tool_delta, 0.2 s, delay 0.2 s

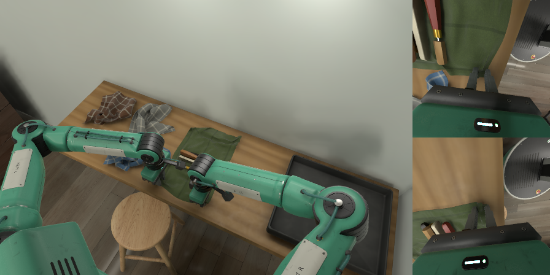R -6 914 410, 0 100 0, -43 0 -90, 17. L -164 914 487, 1 100 0, -44 0 -90, 17. Base. Camera 927, 0 80 60, 100 0 0

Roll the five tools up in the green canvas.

R500495502500500500492 L500495502500500500492 B500500500
